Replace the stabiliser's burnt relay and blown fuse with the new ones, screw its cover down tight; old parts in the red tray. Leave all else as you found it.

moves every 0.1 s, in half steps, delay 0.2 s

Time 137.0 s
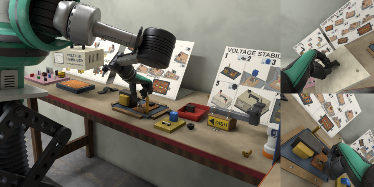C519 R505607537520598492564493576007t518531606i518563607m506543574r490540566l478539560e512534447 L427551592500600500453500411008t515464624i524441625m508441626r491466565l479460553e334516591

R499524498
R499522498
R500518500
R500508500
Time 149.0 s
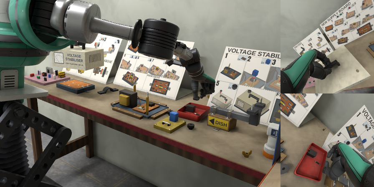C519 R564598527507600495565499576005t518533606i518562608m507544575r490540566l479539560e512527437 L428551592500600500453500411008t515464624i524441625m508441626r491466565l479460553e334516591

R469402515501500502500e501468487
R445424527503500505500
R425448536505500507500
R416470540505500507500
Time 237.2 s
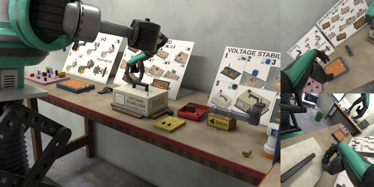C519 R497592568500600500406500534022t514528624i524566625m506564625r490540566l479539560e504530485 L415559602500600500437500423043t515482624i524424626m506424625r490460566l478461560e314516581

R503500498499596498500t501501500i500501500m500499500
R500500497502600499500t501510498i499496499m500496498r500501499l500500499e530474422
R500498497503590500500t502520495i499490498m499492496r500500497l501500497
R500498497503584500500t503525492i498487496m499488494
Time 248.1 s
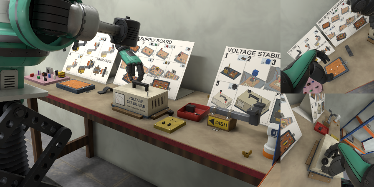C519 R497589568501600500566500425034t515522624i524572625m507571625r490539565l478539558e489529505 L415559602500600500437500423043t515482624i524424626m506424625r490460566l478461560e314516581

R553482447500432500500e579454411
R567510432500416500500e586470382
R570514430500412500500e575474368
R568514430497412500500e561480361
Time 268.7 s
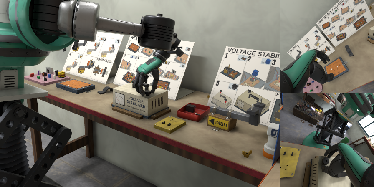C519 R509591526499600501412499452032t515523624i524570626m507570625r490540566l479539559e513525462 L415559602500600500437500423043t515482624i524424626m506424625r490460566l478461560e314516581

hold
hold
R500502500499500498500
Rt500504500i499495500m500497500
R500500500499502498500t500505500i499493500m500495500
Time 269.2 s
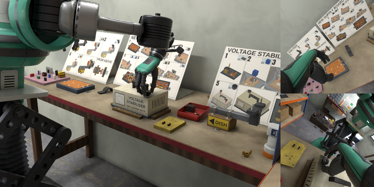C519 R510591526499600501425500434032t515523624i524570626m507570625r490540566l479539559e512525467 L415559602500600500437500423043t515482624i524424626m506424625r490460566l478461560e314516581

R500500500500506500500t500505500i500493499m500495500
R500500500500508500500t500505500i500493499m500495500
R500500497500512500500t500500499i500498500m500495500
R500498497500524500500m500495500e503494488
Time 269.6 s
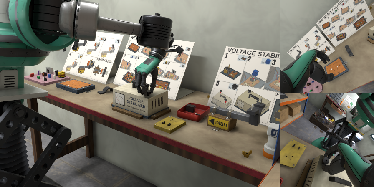C519 R510591526500600500424500435023t515527625i524565626m507566625r490540566l479539559e512526467 L415559602500600500437500423043t515482624i524424626m506424625r490460566l478461560e314516581

R500500500500540500500t500503499i500498499m500499499
R500500500500572500500t501510499i499496499m500498499r500500499
R502502499501600502500t502515497i499493498m499495497r500500497l500500497
R500500497501616502500t503517496i499492498m499493497l501500497e509494403
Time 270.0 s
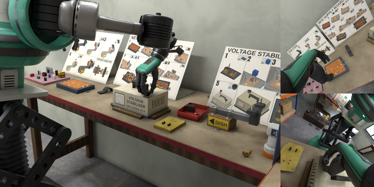C519 R510591526500600500414500449022t514527624i524563626m507563626r490540566l479539559e512525465 L415559602500600500437500423043t515482624i524424626m506424625r490460566l478461560e314516580

R500500497501618502500r500500497
R499500498501618502500r500500497l501501498
R499500498501618502500t504515496l501501498
R499500498500614500500r500500497l500500498
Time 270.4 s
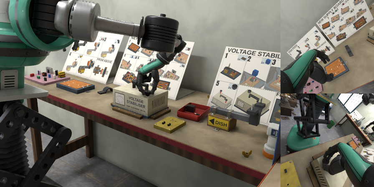C519 R510591526500600500402500522018t513529624i524562626m506563625r490540563l479539556e514525447 L415559602500600500437500423043t515482624i524424626m506424625r490460566l478461560e314516581

R499500498500610500500r500500497l500500498
R499500498502598499500
R499500498503586500500t505514496i498492497r500501498l500501498
R499500498503578500500
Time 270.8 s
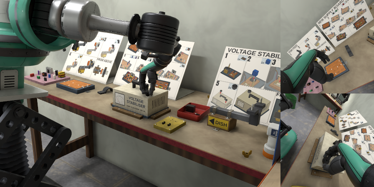C519 R510591526500600499448501585018t513530624i525562626m506563625r490540559l479540554e511522429 L415559602500600500437500423043t515482624i524424626m506424625r490460566l478461560e314516581

R499500498500576500500
R497500500500576500500i498491497r499501499l500501499e497492490
R497500500500576500500
R497500500502586499500e503520515
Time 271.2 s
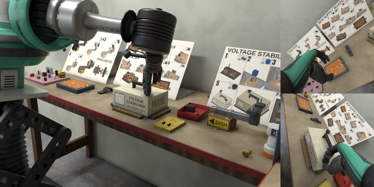C519 R510591526499600500503501600018t514530624i524563625m506563625r490541558l479541552e509520421 L415559602500600500437500423043t515482624i524424626m506424625r490460566l478461560e314516581

R497498500502600499500r500501499
R498498501500612500500
R498498501500618500500
R498498501499606498500
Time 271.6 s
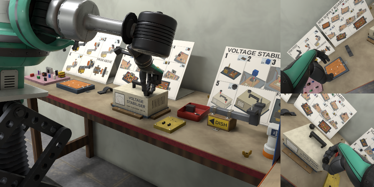C519 R510592525499600500559501580018t514530624i524563625m506563625r490542557l478542551e509523424 L415559602500600500437500423043t515482624i524424626m506424625r490460566l478461560e314516581

R498498501499582498500
R498496501499550498500e505514555
R498496501499522498500
hold
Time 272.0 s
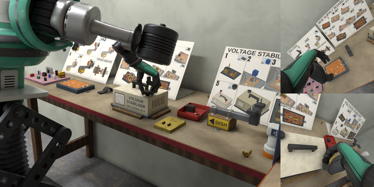C519 R510592526499600501598501521018t515530624i524563625m506563625r490542556l478542551e512531439 L415559602500600500437500423043t515482624i524424626m506424625r490460566l478461560e314516581

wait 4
R498494501
R498494501500502500500
hold
R498496501500500500500
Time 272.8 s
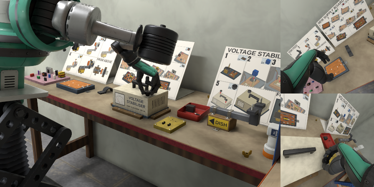C519 R510591526500600500599500512018t515530624i524563625m506563625r490542556l478542551e512531443 L415559602500600500437500423043t515482624i524424626m506424625r490460566l478461560e314516581

Rr500501499
R498496501500498500500t501506499i499496499m500497499
R498496501500494500500t500499500i500501500m500501500r500499500
R498496501500480500500r500499500
R499496498500462500500t501499500i500502500m500501500
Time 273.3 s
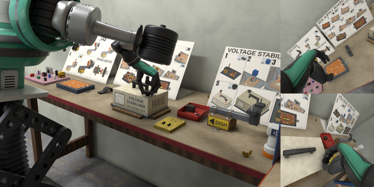C519 R510591526499600500599501512019t515530624i524563625m506563625r490543556l478542551e512531443 L415559602500600500437500423043t515482624i524424626m506424625r490460566l478461560e314516581

R499498498500434500500t500498500i500502500m500501500
R499500498500406500500t500497500i500503500m500503500
R500502497502392499500t500495500i500505500m500505499r500499504l501498502
R499502496502392499500t500497500r500499503l500498505
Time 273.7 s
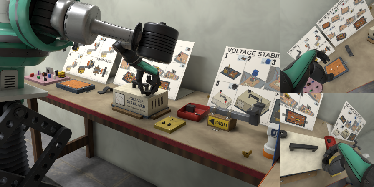C519 R509591526499600500593501538023t515528624i524565626m506566626r490542556l478542551e512528436 L415559602500600500437500423043t515482624i524424626m506424625r490460566l478461560e314516581

R499502496500400500500r500499507
R500500497500410500500
R502500499501418502500r500500503l501500502
R503500498501422502500r500500502e502488503
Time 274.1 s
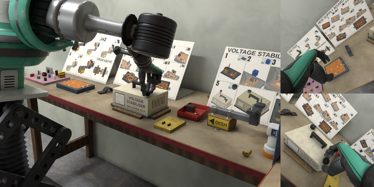C519 R509591526500600499543501590032t515524624i524570626m506570625r490541560l478539555e509522422 L415559602500600500437500423043t515482624i524424626m506424625r490460566l478461560e314516581

R502500499501422502500r500500502l500500502
R503498500501422502500l500500502
R500502500501416502500r500500502
R498500501500404500500
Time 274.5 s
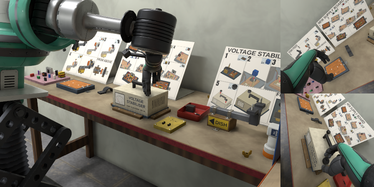C519 R510591526500600500488500599032t515524624i524570626m506571625r490540564l479539557e509520422 L415559602500600500437500423043t515482624i524424626m506424625r490460566l478461560e314516581

R498500501500392500500l500500501
R498500501500386500500
R500500500500384500500e514518603
R500500500500382500500
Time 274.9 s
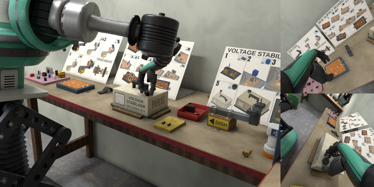C519 R510591526500600500430500571032t515524624i524570626m506571625r490540566l478539559e512524432 L415559602500600500437500423043t515482624i524424626m506424625r490460566l478461560e314516581

R500498500499382498500
R500500500496382498500e496504604
R500500500496390498500
R500500500498410497500
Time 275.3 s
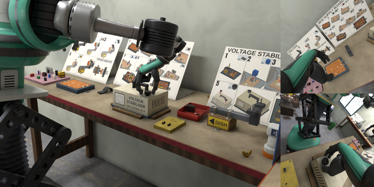C519 R509591526499600502400499497032t515524624i524570626m506571625r490540566l478539560e514527452 L415559602500600500437500423043t515482624i524424626m506424625r490460566l478461560e314516581

R502498499498436497500
R503498498498466497500
R502500499
hold
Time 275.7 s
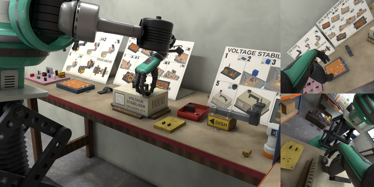C519 R509591526499600501422500438032t515524624i524570626m506571625r490540566l478539560e512527466 L415559602500600500437500423043t515482624i524424626m506424625r490460566l478461560e314516581

hold
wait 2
R499500498
R500502497
hold
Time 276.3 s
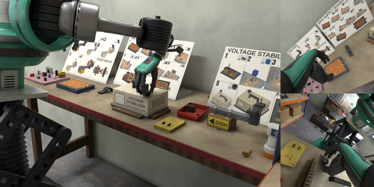C519 R510591526500600500425500434032t515524624i524570626m506571625r490540566l478539560e512527467 L415559602500600500437500423043t515482624i524424626m506424625r490460566l478461560e314516581

hold
hold
R500498500500502500500t500504500i500495500m501497501
R500500500500504500500t500505500i500494500m501496501
R500500500500508500500t500505500i499494500m500496500
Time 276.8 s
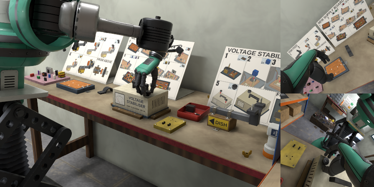C519 R510591526500600500425500434032t515524624i524570626m506571625r490540566l478539560e512527467 L415559602500600500437500423043t515482624i524424626m506424625r490460566l478461560e314516581

R499500498500512500500t501500500i499494500m500494500
R499500498500522500500t500499500i500494500m500494500e503494488
R499500498501538502500i500494500m500495500
R500500500501570502500i500499500m500494500
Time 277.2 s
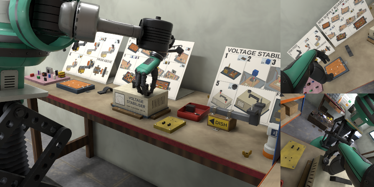C519 R510591526500600500421500439023t515526625i523563626m506565626r490540566l478539560e512528466 L415559602500600500437500423043t515482624i524424626m506424625r490460566l478461560e314516581

R502500499500598500500t501505499i499497499m500498499
R502500499500614500500t501511498i499495498m500496498r500500498l501500498e507496409
R502500499501618502500t502516496i499492497m499494496r500500497
R502500499501618502500i499492497m499492496l501500497
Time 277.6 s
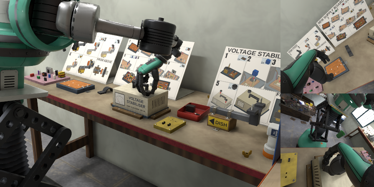C519 R510591526500600500401500488020t514526624i524561626m507562626r490540566l478539560e513528457 L415559602500600500437500423043t515482624i524424626m506424625r490460566l478461560e314516581

R502500499501618502500r500500497
R500498497500614500500r500500497l501500498
R500500497502610499500r500500497l500500498e482470417
R500500497502600499500i498491497r500500497l500500498
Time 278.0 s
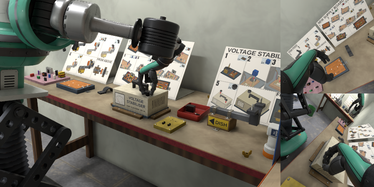C519 R510592526500600499424500566018t514528624i524560625m506562625r490540563l479539556e513526437 L415559602500600500437500423043t515482624i524424626m506424625r490460566l478461560e314516580

R500498497503588500500
R499500496503582500500t503512497r500501497l500501498
R499500496500580500500
R499500496500578500500
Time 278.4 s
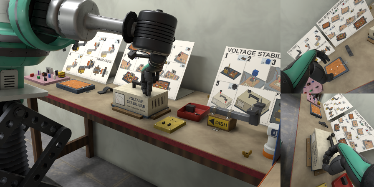C519 R510592526499600500482500598018t514529624i524561626m506562625r490540560l479539554e509521424 L415559602500600500437500423043t515482624i524424626m506424625r490460566l478461560e314516581

R499500496500580500500r499501498l500501498
R498498497499590498500e503524515
R499498498499604498500
R499498498500614500500t502511497r500502499l500501499
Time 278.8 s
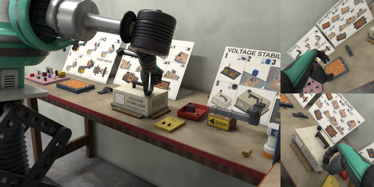C519 R510592526498600500537500593018t515529624i525561626m506563625r490541557l478541552e508521421 L415559602500600500437500423043t515482624i524424626m506424625r490460566l478461560e314516581

R499498498500616500500
R498498497499602498500
R498496497499580498500e507532576
R496496498499548498500
